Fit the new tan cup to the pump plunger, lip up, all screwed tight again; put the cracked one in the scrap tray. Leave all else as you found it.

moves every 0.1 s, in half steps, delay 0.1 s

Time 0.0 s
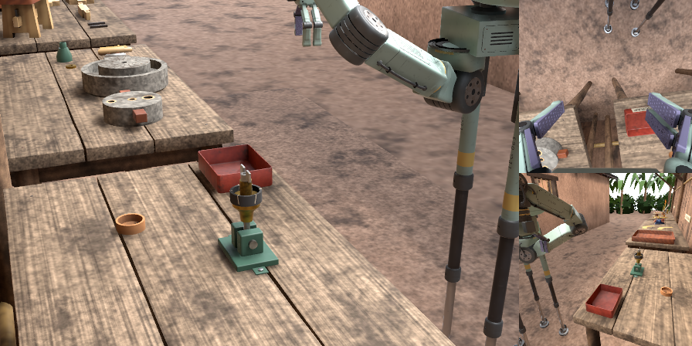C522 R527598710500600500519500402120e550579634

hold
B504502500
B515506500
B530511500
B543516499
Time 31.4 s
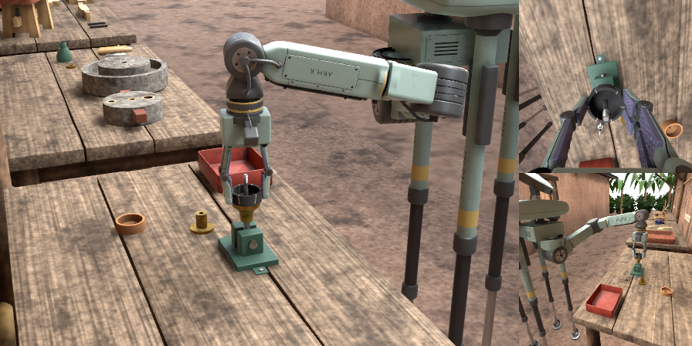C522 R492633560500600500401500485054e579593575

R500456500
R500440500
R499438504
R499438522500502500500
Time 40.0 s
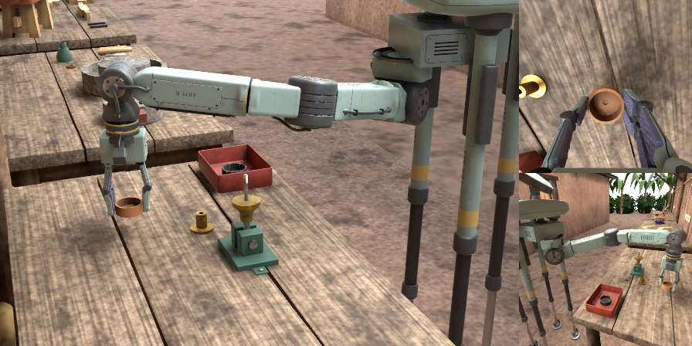C522 R434648588500600500400500494054e523602592

R547404478
R568420467500496500500e556466473
R583436461
R591448457501496498500
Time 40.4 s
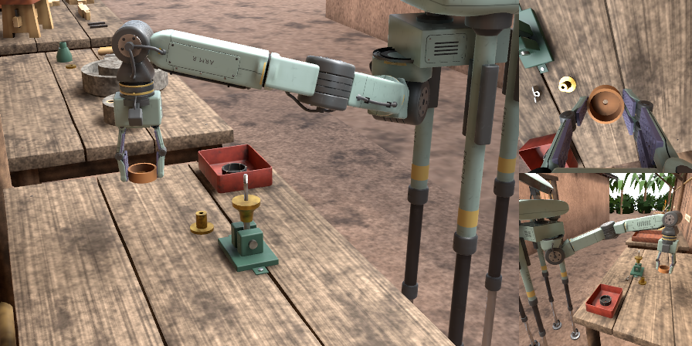C522 R444630583499600499400499491054e530592590

R594450456501496498500
R597454453501496498500
R598458452501496498500
R599468453501496498500
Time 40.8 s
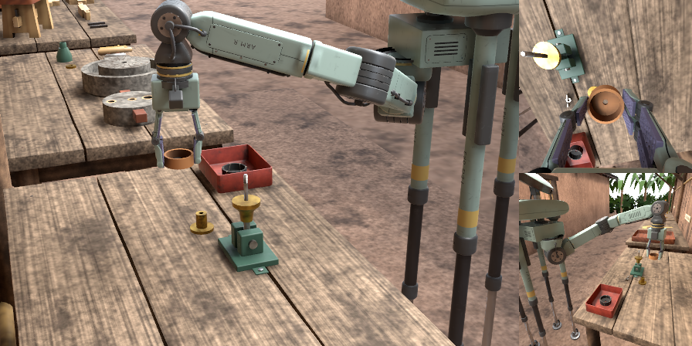C522 R464620574499600499401499489054e547587583

R602476453501496498500
R598488454500496500500
R591500457
R570512465
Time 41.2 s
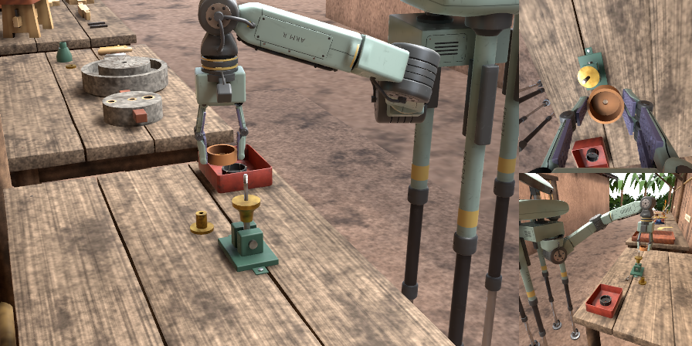C522 R484616564499600499401499486054e566585579

R546520477
R521516489
hold
hold
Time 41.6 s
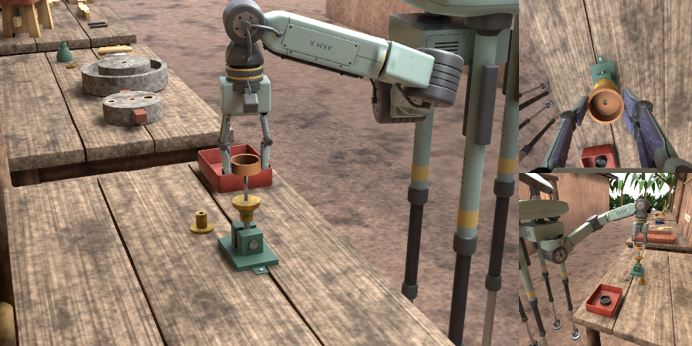C522 R492618560499600500401499486054e577587577

hold
hold
R501504498
R500510497
R500514497
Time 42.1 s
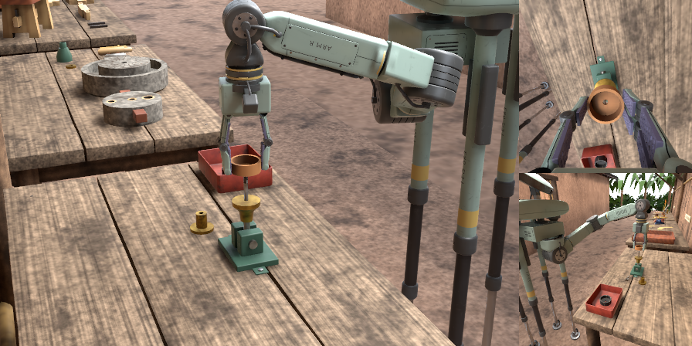C522 R492619560499600499401499486054e576587577

R500516500
R500524500
R500532500
R500540500
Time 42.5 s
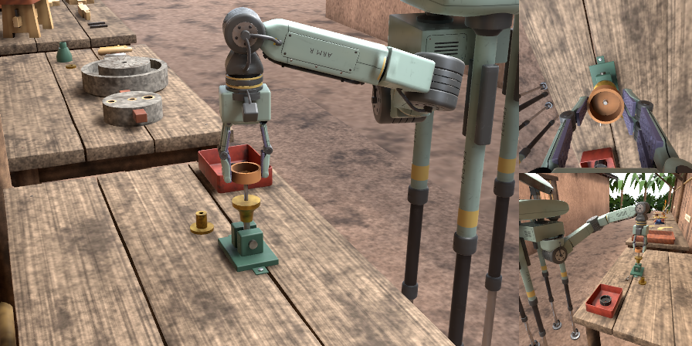C522 R492623560500600499401499486054e577589576

R500542500
R501538498e505526491
R501532498500498500518
R500520500
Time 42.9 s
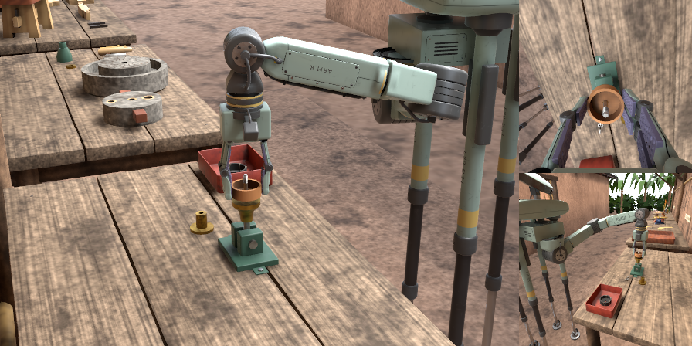C522 R492631559500600500401500486054e578593575

R500508500500500500500
hold
hold
hold
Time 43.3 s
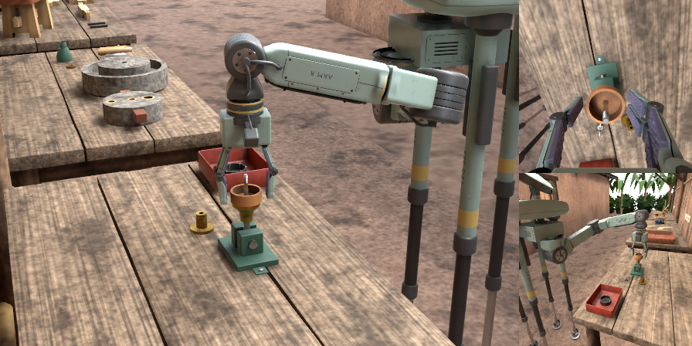C522 R492633559500600500401500485072e579595574

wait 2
R500476500
R499452502
R498428503
R493420510500500500470
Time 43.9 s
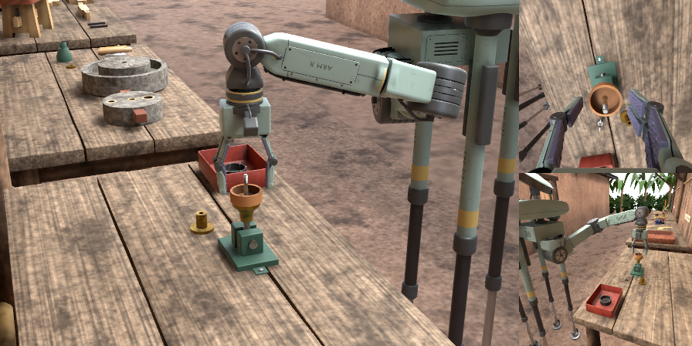C522 R492627560500600500401499486072e578593575

R472434534
R448462561
R434486576
R432500579
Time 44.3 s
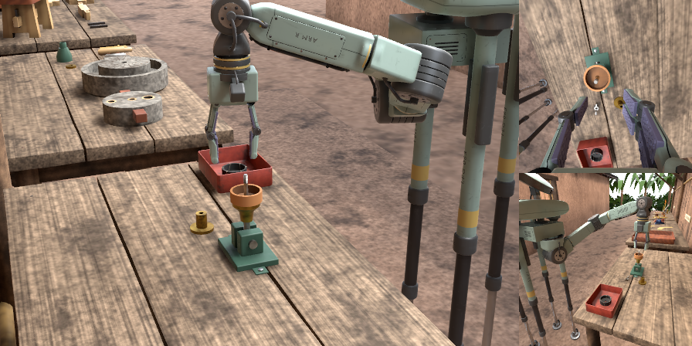C522 R485615568499600500401499486053e571585578

R435522574
R443546564
R457570550
R470588535
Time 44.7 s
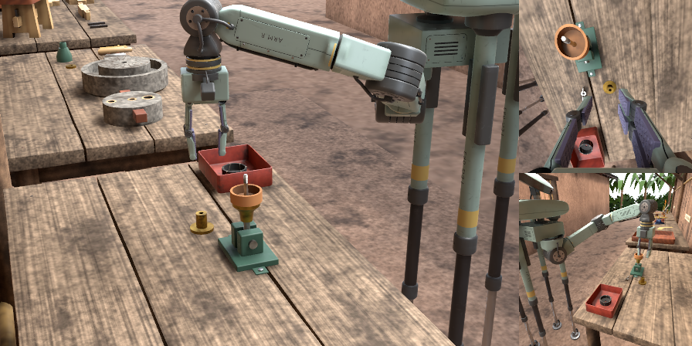C522 R473621583500600499401500486042e560585580

R484592518
R491590508e499550482
R498572503e501540486
R499554502
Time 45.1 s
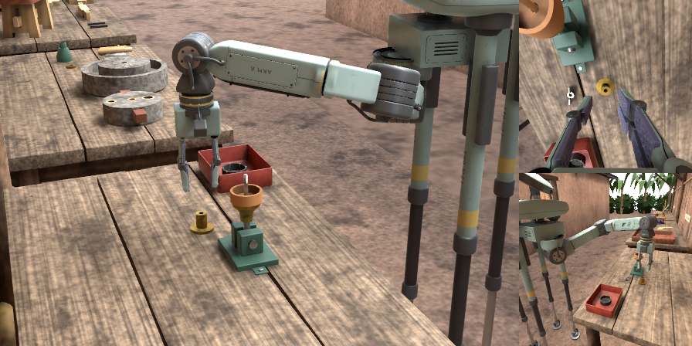C522 R469640586500600499401500486042e558593577

R500530500500500500500
hold
hold
hold
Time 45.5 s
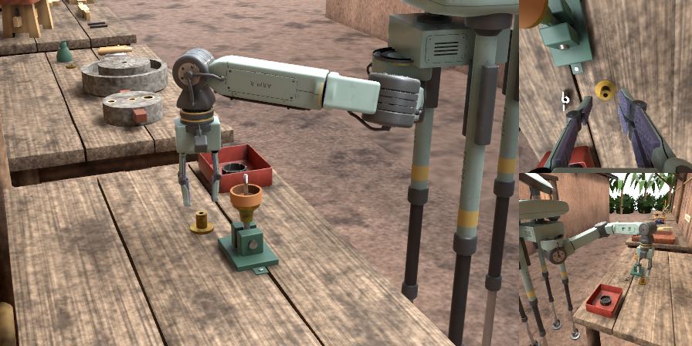C522 R469645586500600499401500486043e558597576

hold
R500524500
R500548500
R500558500
R501548498
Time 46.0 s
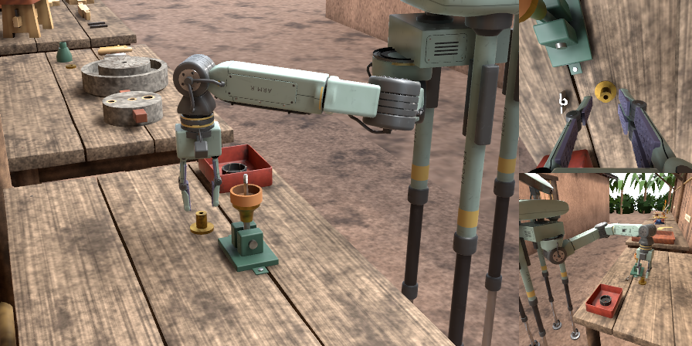C522 R469650586500600500401500486042e558599575

R500528500
hold
R500500500
R500500500500500500475
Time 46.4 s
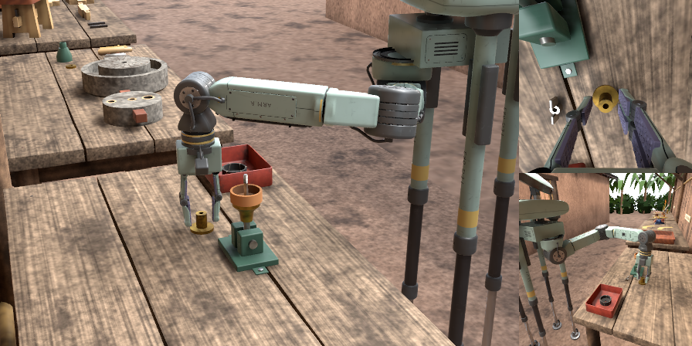C522 R469656586500600500401500486042e559602574

hold
R500500500
hold
hold
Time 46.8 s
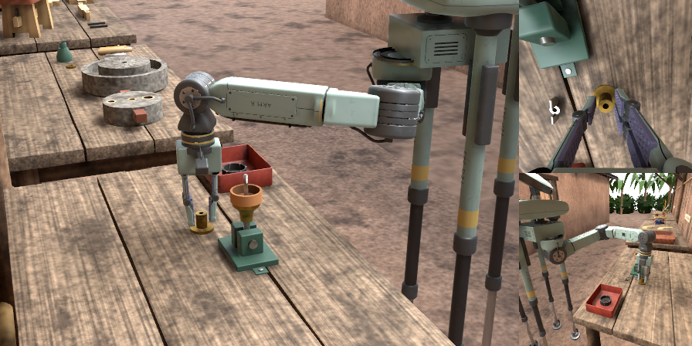C522 R469656586500600500401500486026e559602574

hold
hold
hold
R500476500500500500496
R500452500
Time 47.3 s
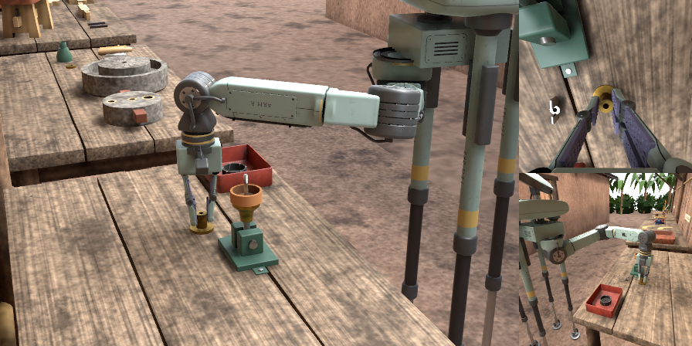C522 R469656586500600500401500486020e559602574

R500424500
R500408500
R502398497
R506396495
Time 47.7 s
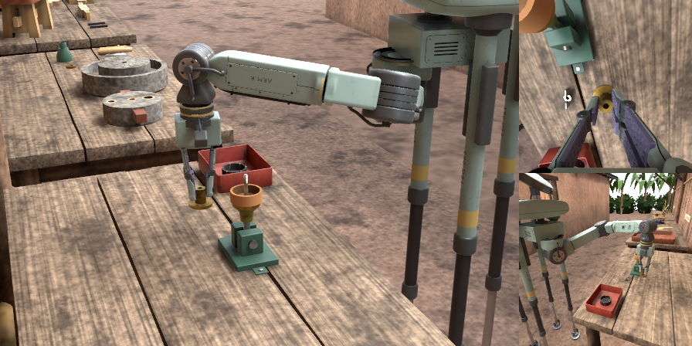C522 R469640586500600500401500486020e558595576

R513396487
R519402479
R530414465
R543426450e525478504
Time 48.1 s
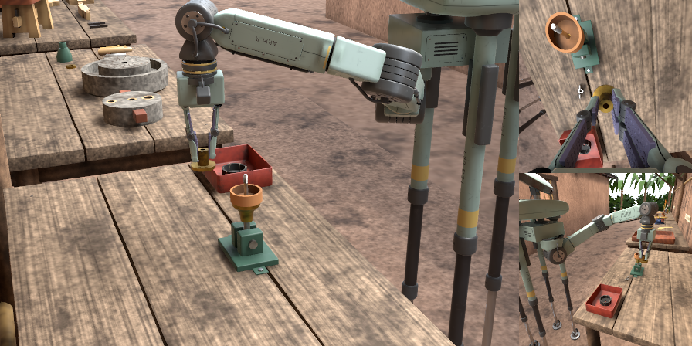C522 R472619583500600500401500486020e559586580

R556456437
R562482429
R563500428
R560506432500500500490
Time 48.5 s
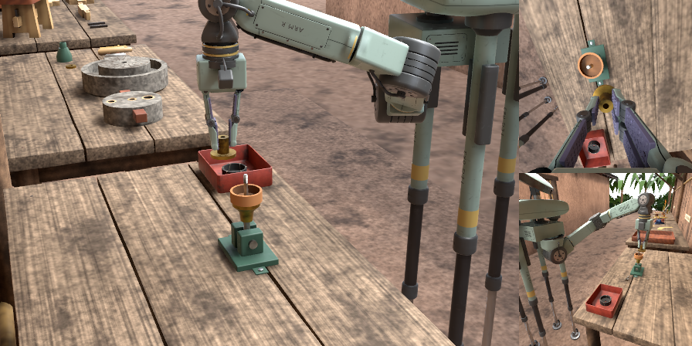C522 R484611570500600500401500486020e566583580

R545512449
R530518465
R514512485
hold
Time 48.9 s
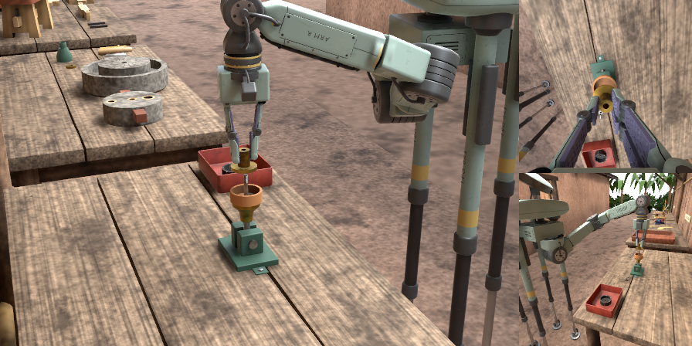C522 R492614560500600500401500486020e575585578

hold
R500500500
hold
R500506500
R500512500
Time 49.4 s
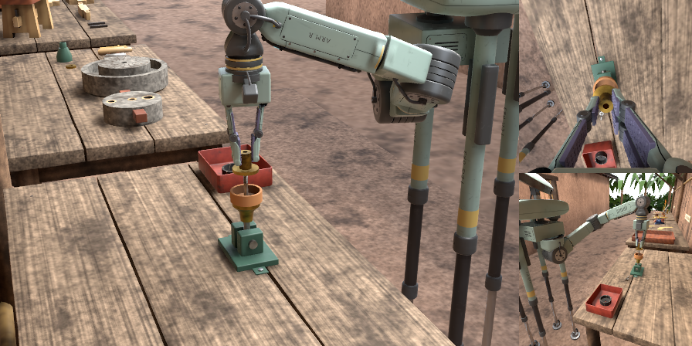C522 R492614560500600500401500486020e575586578

R500518500
R500522500
R500532500
R500542500
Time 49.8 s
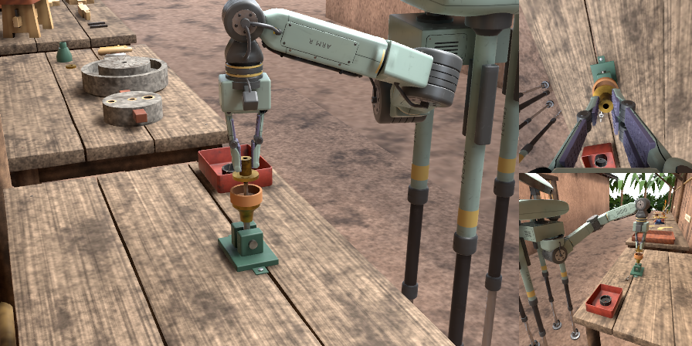C522 R492618560500600500401500486020e576587577

R500546500
R500540500500500500516
R500522500
R500508500
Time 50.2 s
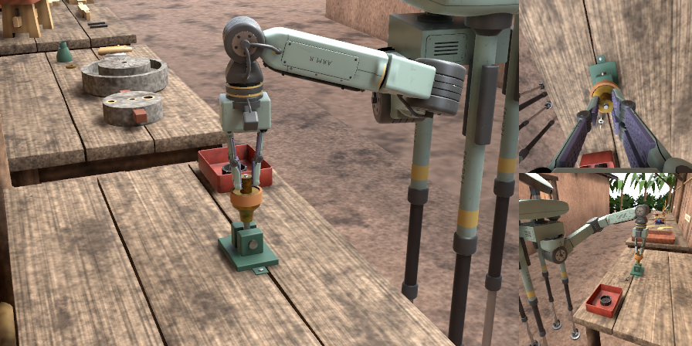C522 R492627560500600500401500486022e578591575

hold
hold
hold
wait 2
R500472500
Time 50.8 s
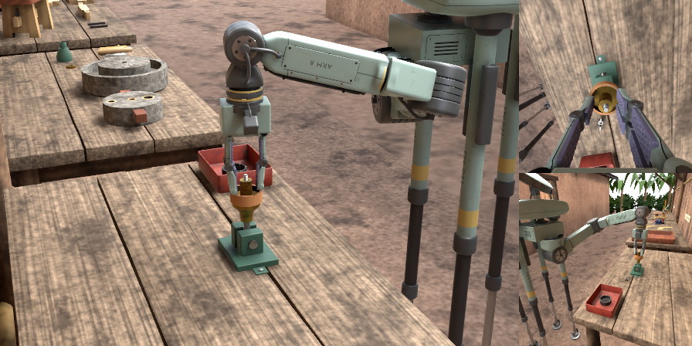C522 R492628560500600500401500486036e578592575

R499448504
R498434532
R498444564500500500503
R496466593
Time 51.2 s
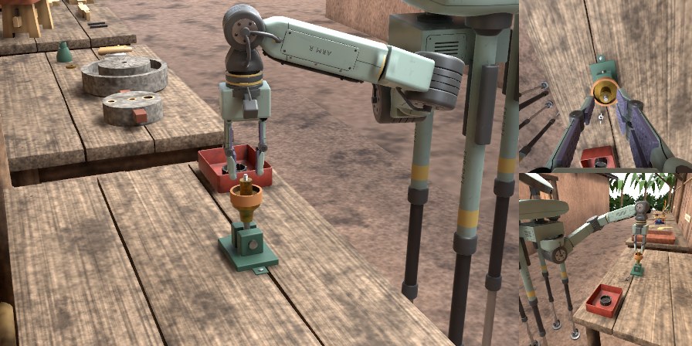C522 R492619562500600500401500486036e577588577

R497492606e502488504
R494522609e501502498
R496548598
R497578573
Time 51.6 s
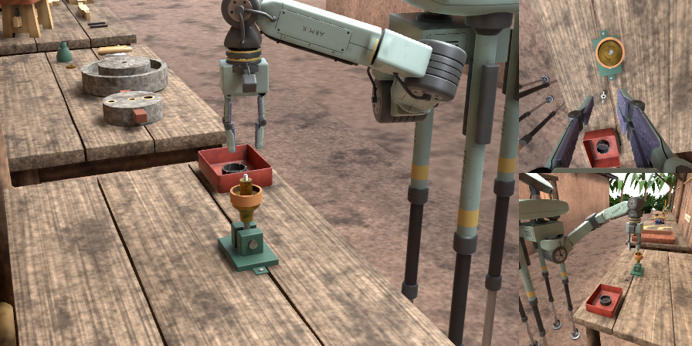C522 R492617582499600499401499486039e577584578

R498600549
R498610529
R499604514
R501584506
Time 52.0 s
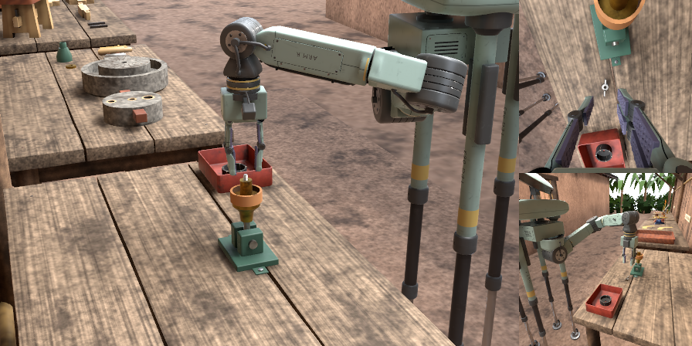C522 R491635594500600499401500486039e578591575

R500566503
R500534500
R500512500
hold
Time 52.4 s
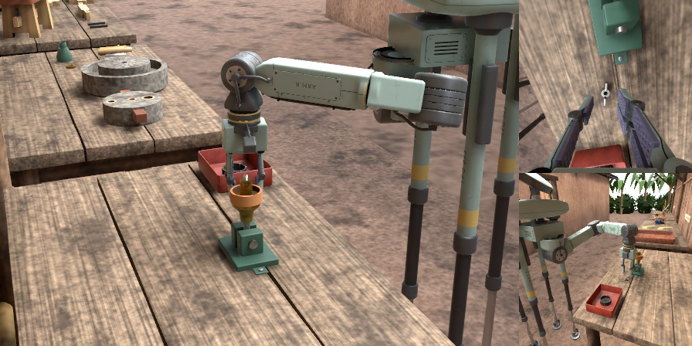C522 R491649595500600500401500486039e579597573

hold
R500524500500510500500e499522494
R500548500500518500500
R502556501500514500500
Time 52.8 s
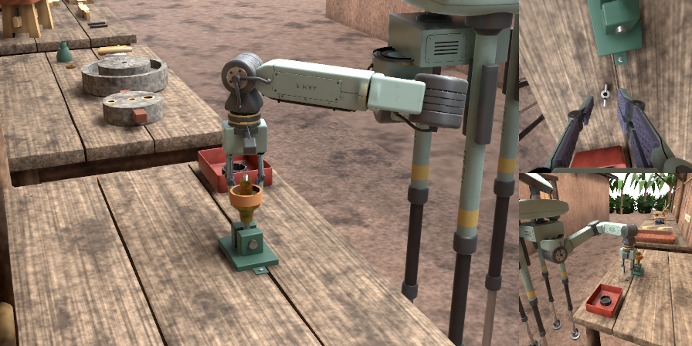C522 R491651594499600499401499488039e579598573

R502546501
R500526500
R500510500
hold
